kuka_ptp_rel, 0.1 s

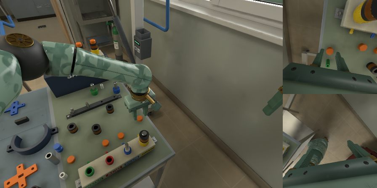R joints 98 74 -75 115 145 -131 90, 405 -370 1079, 0 0 -100, -1 -100 0, 110. L joints 103 10 -119 81 121 -75 121, 502 44 884, -1 1 -100, -55 84 1, 38. Torso joints 326. Base. Head 5 45. Camera 152 7 1364, 70 6 -71, 9 -100 0

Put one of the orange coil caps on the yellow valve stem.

L: PTP_REL {A1 -0.90, A2 -0.25, A3 -0.12, A4 -0.73, A5 -0.66, A6 0.43, A7 -0.31}
